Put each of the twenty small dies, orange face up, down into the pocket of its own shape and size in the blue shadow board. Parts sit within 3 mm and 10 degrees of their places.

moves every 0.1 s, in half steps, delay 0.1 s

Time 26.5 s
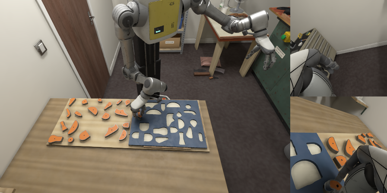C549 R480700382499600500413500451006t516534634i517566635m507548568r489547560e463679467 L657644431500600500449500586104t509510633i525388635m506387635r489387631e652633532

hold
R498498503508502503500
R497496500517506510500e548500476
R497498500519508512500e566498482
R500506503512504507500
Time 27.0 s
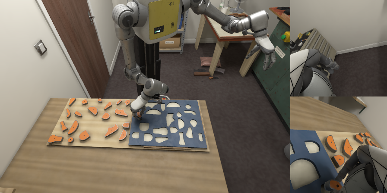C549 R480700383494599509411499454006t516534634i517566635m507548568r489547560e471679465 L656644431500600500449500586104t509510633i525388635m506387635r489387631e652633532

R500510503
R496510502e494500498
R494510501e491500498
R496510502
R499510502
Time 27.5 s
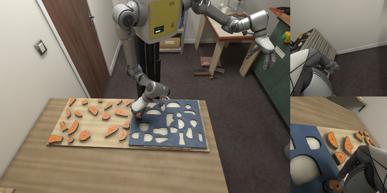C549 R480703383493599511411499454006t516534634i517566635m507548568r489547560e471679465 L656643431500600500449500586104t509510633i525388635m506387635r489387631e652633532

R500506500
hold
hold
Ri501493498
Rt501504499i501497499
Rt500499500i500501500
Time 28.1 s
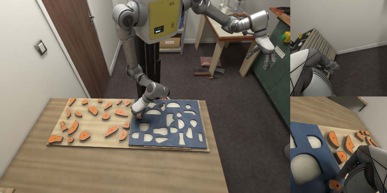C549 R480704383493599511411499454006t516534634i517566635m507548568r489547560e471679465 L656644431500600500449500586104t509510633i525388635m506387635r489387631e652633532

hold
Rt500499500
Rt500499500i500501500
Rt500498500i500502500
Rt500497500i500503500
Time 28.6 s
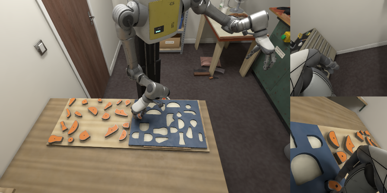C549 R480704383493599511411499454009t516533634i517568635m507548568r489547560e471679465 L657644431500600500449500586104t509510633i525388635m506387635r489387631e652633532

Ri499503500
Ri500501500
hold
R497494500
R497488500
R497478500i500501500m500499504r500498504
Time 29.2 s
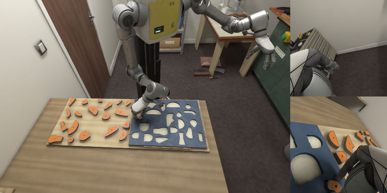C549 R480703383493599511411499454013t515530634i517570635m507548568r489547560e471679465 L657644431500600500449500586104t509510633i525388635m506387635r489387631e652633532

R497468500m500499506r500497507e524500495
R487466500500502500500t499496500i499505500m499500507r500497507e532498497
R477470498500504500500t499493500i500508500m499500508r500499506e525498496
R456474495498508499500t498490500i499510500r500500504e509500492
R436482492498512499500t499491500i500509500m500499504r500500503e493500490
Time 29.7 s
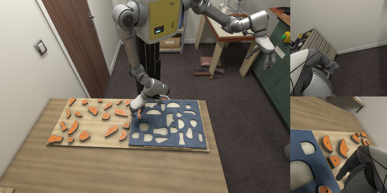C549 R478696383494599511411499455018t515527634i516575635m507547576r489543568e475679464 L657644431500600500449500586104t509510633i525388635m506387635r489387631e652633532

R416488489497516500500m500500502r500500502e478502486
R402494487496520499500e466502482
R395496487496520499500e460502480
R395498487496520499500t500499500e460498480
R395498487496520499500e458496479
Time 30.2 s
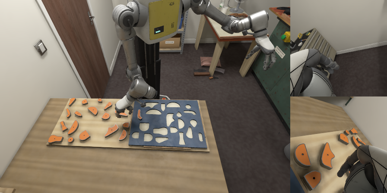C549 R456693380497600509405500469031t513518634i516584635m507547580r489543571e469679461 L656644431500600500449500586104t509510633i525388635m506387635r489387631e652633532

R395498487497520500500e457496478
R395500487497520500500e458496476
R398500486494520501500e458494476
R396498485494520501500e458492473
R395498487496520502500e456490472
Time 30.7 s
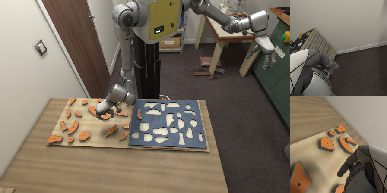C549 R429693376500600507401501487031t513518634i516584635m507547580r489543571e458678455 L656644431500600500449500586104t509510633i525388635m506387635r489387631e652633532

R397500488496520502500e457490471
R397500488496522502500e462488467
R397498488494522501500e481488458
R395498487494520501500e479486457
R404500488496518502500e468484463
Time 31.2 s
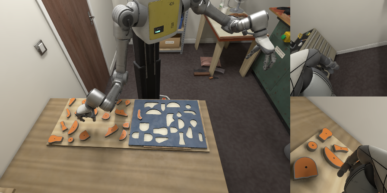C549 R401693372501600503400501507032t513518634i516584635m507547580r489543571e448675447 L656643431500600500449500586104t509510633i525388635m506387635r489387631e652633532

R411502489498518503500
R424504491498514503500
R442508494496512502500
R461510496
R478510499499504502500
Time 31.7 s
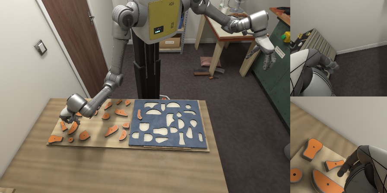C549 R379695369501600501402501522032t513518634i516584635m507547580r489543571e439671438 L656643431500600500449500586104t509510633i525388635m506387635r489387631e652633532

R489506502
R496502502
hold
hold
hold
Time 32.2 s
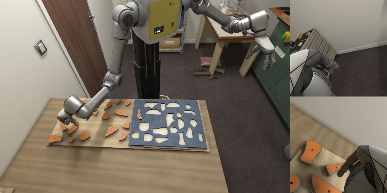C549 R376696368501600500403500524032t513518634i516584635m507547580r489543571e438670438 L656644431500600500449500586104t509510633i525388635m506387635r489387631e652633532

hold
R502498501
R503498502
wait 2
R499502502
R499516502
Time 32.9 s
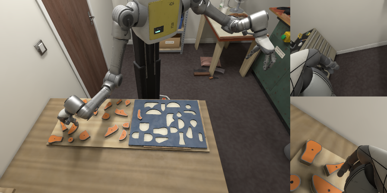C549 R376696368500600500403500523032t513518634i516584635m507547580r489543571e438671438 L656644431500600500449500586104t509510633i525388635m506387635r489387631e652633532

R502530501
R502536501
R500534503
R500526503
R500516503499502502500
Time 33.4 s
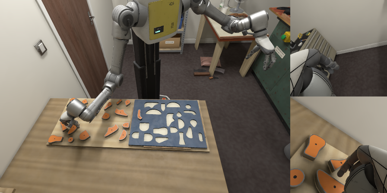C549 R376704368501600500403500523032t513518634i516584635m507547580r489543571e440671439 L656644431500600500449500586104t509510633i525388635m506387635r489387631e652633532

R499506502
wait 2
Rt500501500i500499500
Rt501505500i500495500
Rt501508500i500492500
Rt501506500
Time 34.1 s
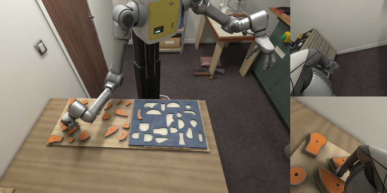C549 R376706368500600500403500524030t513519634i516583635m507547580r489543571e440672440 L656644431500600500449500586104t509510633i525388635m506387635r489387631e652633532

Rm500500499r500500499
Rt500507499i500493499m500500497r500500497
Rt500511498i501490498m500500496
R500492503t500510498r500500497
R500484503t501513498i502488498m500500497r500500497
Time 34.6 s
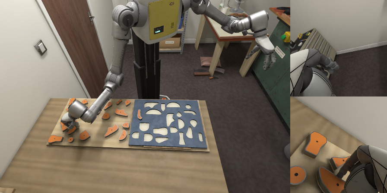C549 R376706368500600500403500524021t514525634i516576635m507547577r489544569e440672440 L656644431500600500449500586104t509510633i525388635m506387635r489387631e652633532

R499470502t500512498m500500497r500500497
R502460501500498500500t501512498m500500497r500500497e489494494
R512460504500494500500t501512497i501488497m500500497r500501497
R525468506500490500500t501512497m500500497r500501497
R546478512500484500500t501512497m500500497r500501497
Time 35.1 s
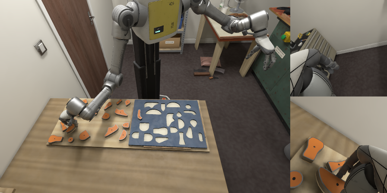C549 R378698368500600500402500521020t514526634i517576636m507547572r489544564e440672440 L656643431500600500449500586104t509510633i525388635m506387635r489387631e652633532

R564484515500476500500t501512497m500500497
R580488520501468498500t501512498m500501497r500501498
R590492523501466498500t501512498
R595496523500464500500t501512498m500501499r500502499e532518561
R595498523498462499500t501512497e529514562
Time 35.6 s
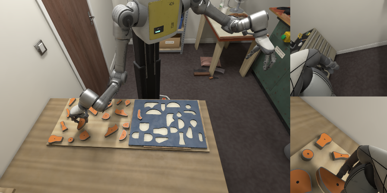C549 R395695372499600500400499499020t514525634i517576635m507548568r489545561e447676450 L656644431500600500449500586104t509510633i525388635m506387635r489387631e652633532

R593500522500464497500t501512497e530512557
R594500521501464498500t501512497e531508553
R594500521501462498500t501512498e529506552
R593500522500462497500t501512498e526504552
R593500522500464497500t501512498e525502551
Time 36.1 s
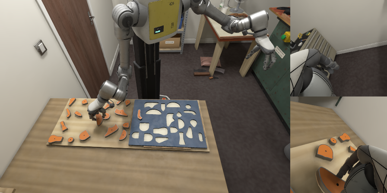C549 R421695377499600500406499465021t514525634i517576635m507548568r489547560e455679467 L656644431500600500449500586104t509510633i525388635m506387635r489387631e652633532

R594500521501464498500t501512497e503496547
R593500519501462498500t501512497e462492541
R593500519500462497500t501512497e430488530
R593502519500462497500t501512498e418484516
R592502521500462497500e415480497
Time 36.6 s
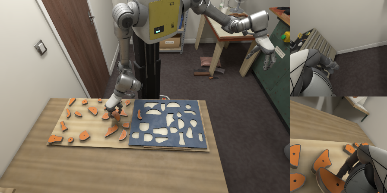C549 R447695383499600500423499436021t514525634i517576635m507548568r489547560e450678479 L657644431500600500449500586104t509510633i525388635m506387635r489387631e652633532

R593500522502464497500e435484487
R593500522502464497500e472494487
R594500521502462497500e499500492
R594500521501462498500e509504492
R594500521500462497500e511504488
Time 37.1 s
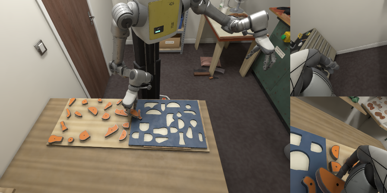C549 R473695388499600500449499414021t514525634i517576635m507548568r489547560e438675478 L656644431500600500449500586104t509510633i525388635m506387635r489387631e652633532

R593500519500462497500e514506485
R586502519501466498500e516506482
R577506517501470498500e516506482
R560512513501474498500
R546516509501480498500
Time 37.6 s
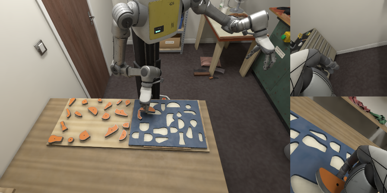C549 R496695393499600500479499402021t514525634i517576635m507548568r489547560e442676474 L656644431500600500449500586104t509510633i525388635m506387635r489387631e652633532

R530518507501488498500
R516518505500494497500
R505512504500496497500
R499504502
hold
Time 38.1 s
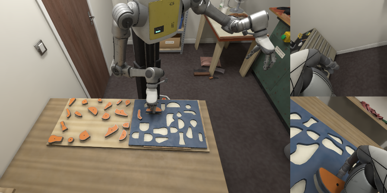C549 R504700395500600500490500401021t514525634i517576635m507548568r489547560e443676474 L657644431500600500449500586104t509510633i525388635m506387635r489387631e652633532

hold
hold
R497498500
R496498499
hold
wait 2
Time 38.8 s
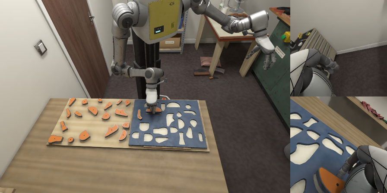C549 R504700394500600500490500401021t514525634i517576635m507548568r489547560e443676474 L656644431500600500449500586104t509510633i525388635m506387635r489387631e652633532

R496502502
R494506501500502500500
R493508502500504500500
R496508502
R499510502
R499510502
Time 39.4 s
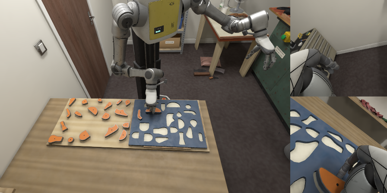C549 R503702395500600500488500401021t514525634i517576635m507548568r489547560e443676475 L656644431500600500449500586104t509510633i525388635m506387635r489387631e652633532

R497508500
R497504500
hold
hold
R497500500t501509498i500492498
Rt500503500i500498500
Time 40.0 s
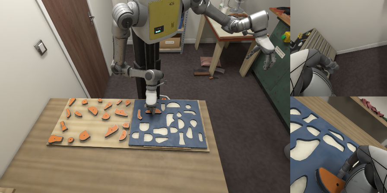C549 R504704395500600500488500401021t514525634i517576635m507548568r489547560e442676476 L656644431500600500449500586104t509510633i525388635m506387635r489387631e652633532

Rt500499500i500501500
hold
Rt500499500i501501500
Ri500501500
Rt499497500i500504500
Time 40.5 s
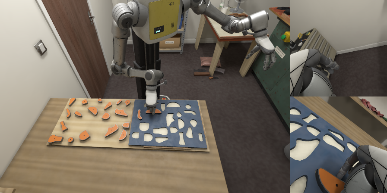C549 R504704395500600500488500401024t514523634i517577635m507548568r489547560e442676476 L657644431500600500449500586104t509510633i525388635m506387635r489387631e652633532

Rt499496500i500505500
Rt499495499i500505500
Ri500504500
R499498502t500499500
R499490502t500501500i500501500
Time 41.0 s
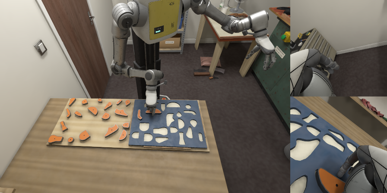C549 R504704395500600500488500401031t513518634i517583635m507548568r489547560e442676476 L657644431500600500449500586104t509510633i525388635m506387635r489387631e652633532

R497482500i500499500m500500502r500499502
R497472500t500501500i500498500m500499506r500498505e502502487
R494466501t499497500i499502500m500500506r500499506e502502484
R481466498500502500500t499494500i499505500m500500507r500499506
R464472498500504500500m500500506r500499505
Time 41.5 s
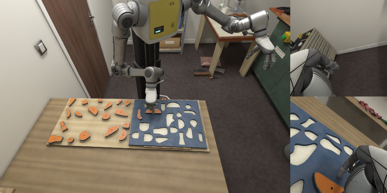C549 R503697395500600500488500401031t513518634i516583635m507548574r489545566e443676474 L657644431500600500449500586104t509510633i525388635m506387635r489387631e652633532

R440480497500506500500m500499505r500498504
R416484495500510500500m500499503r500499503
R399490492500512500500i500501500m500500502e437478521
R387494491500512500500m500500501r500500501e429470525
R383498490500512500500e430466530
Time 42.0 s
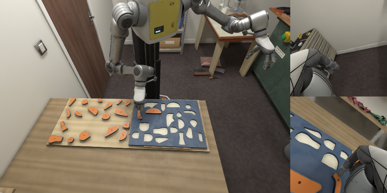C549 R483693393500600500480500402038t512513634i516588635m507547580r489544571e433673478 L656644431500600500449500586104t509510633i525388635m506387635r489387631e652633532

R382498491499514502500e435464534
R383498493499514502500e438462533
R383498493499514502500e442460531
R384500491499514502500
R386500492499512502500
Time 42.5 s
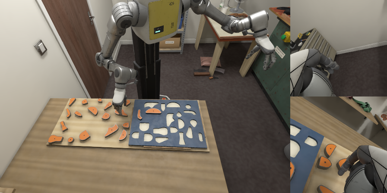C549 R452693391500600500468500405038t512513634i516588635m507547580r489543571e415663486 L656644431500600500449500586104t509510633i525388635m506387635r489387631e652633532

R393502493499512502500
R408504493500510500500
R426506495499508502500e474474515
R442508497499508502500
R463512500
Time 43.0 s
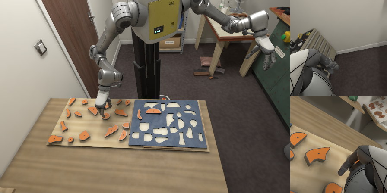C549 R428694389500600500460501408038t512513634i516588635m507547580r489543571e405654493 L656644431500600500449500586104t509510633i525388635m506387635r489387631e652633532

R480512500
R492506501
hold
hold
hold
hold
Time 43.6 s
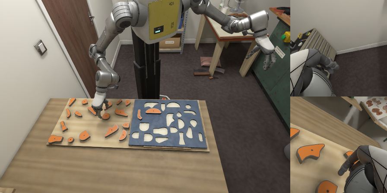C549 R424696388500600500459500409038t512513634i516588635m507547580r489543571e404652494 L656644431500600500449500586104t509510633i525388635m506387635r489387631e652633532

hold
R500500503
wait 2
R499502502
R500516500
R500530500
R499536502
R499536502
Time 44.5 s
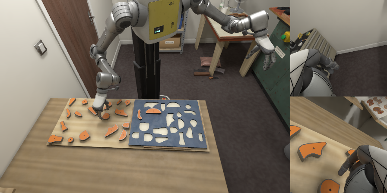C549 R424700388500600500459500409038t512513634i516588635m507547580r489543571e405653495 L656644431500600500449500586104t509510633i525388635m506387635r489387631e652633532

R500526503
R499516502
R499508502
hold
hold
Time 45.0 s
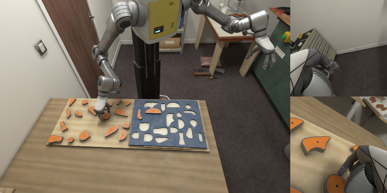C549 R425706388500600500459500409038t512513634i516588635m507547580r489543571e408655496 L656644431500600500449500586104t509510633i525388635m506387635r489387631e652633532

Ri500498500
Rt500503500i500495500
Rt501507500i500491500
Rt501510500i500495500
Rt501509500i500495500
Rt499499500
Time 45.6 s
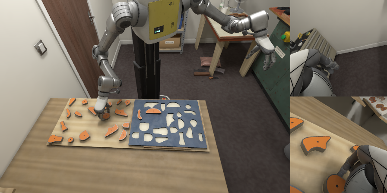C549 R425706388500600500459500409029t513519634i516582635m507547580r489543571e408655496 L656644431500600500449500586104t509510633i525388635m506387635r489387631e652633532

Rt499501500i501492499m500500498r500500498
Rt500505499i502488498m500500496r500500497
R499498502t500508499i501490499r500500497
R499492502t501511498i501490498m500500497r500500497
R499484502t501512498m500500497r500500497
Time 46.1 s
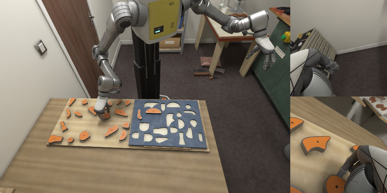C549 R425706388500600500459500409029t513518634i517579635m507547576r489544568e408655496 L656644431500600500449500586104t509510633i525388635m506387635r489387631e652633532

R499470502t501512498i501489498m500500497r500500497
R500460500t501511499m500500497r500501497e484490491
R509462494t501511499m500500497r500501497e486494482
R523470490500498500500
R541478478500494500500t501511498m500500497r500501497
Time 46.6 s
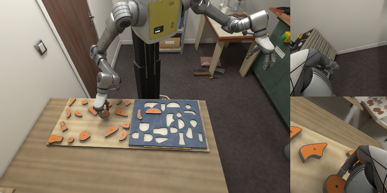C549 R426698387500600500459500409028t513518634i516579635m507547572r489544563e405654494 L656643431500600500449500586104t509510633i525388635m506387635r489387631e652633532

R560484467500492500500
R573490459500490500500t501511498m500501497r500501498
R582492454500488500500
R586496452500488500500e528530419
R586498452501488498500
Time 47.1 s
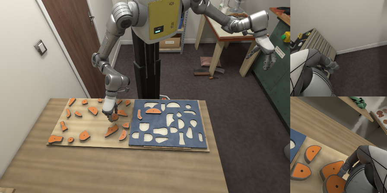C549 R444695377500600500467500406029t513519634i516579635m507548568r489546561e410661480 L656644431500600500449500586104t509510633i525388635m506387635r489387631e652633532

R585496453501488498500
R585496453498488499500
R586498452498488499500
R585498453500488500500
R585498453500488500500e548512426
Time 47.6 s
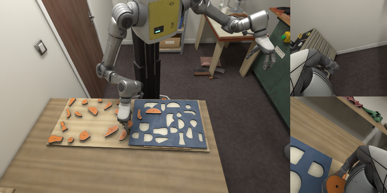C549 R467695364500600500477500403029t513519634i516579635m507548568r489546561e421668459 L656644431500600500449500586104t509510633i525388635m506387635r489387631e652633532

R585498453500488497500e547508427
R578500456500488497500
R569502461498490499500
R557508470498492499500
R541512478498494499500
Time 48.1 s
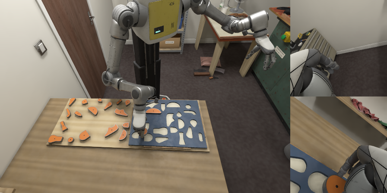C549 R488696351500600500487500401029t513519634i516579635m507548568r489546561e434670441 L656644431500600500449500586104t509510633i525388635m506387635r489387631e652633532

R525516486498496499500
R513516492
R504510498500498500500
hold
hold
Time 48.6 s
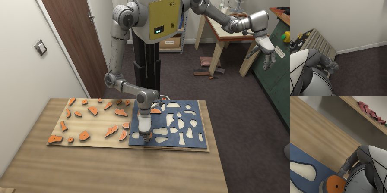C549 R494700348500600500490500400029t513519634i516579635m507548568r489546561e439671438 L656644431500600500449500586104t509510633i525388635m506387635r489387631e652633532

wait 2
R499502502
R499506502500502497500
R496510502
R496510502500502500500
R499508502500502500500
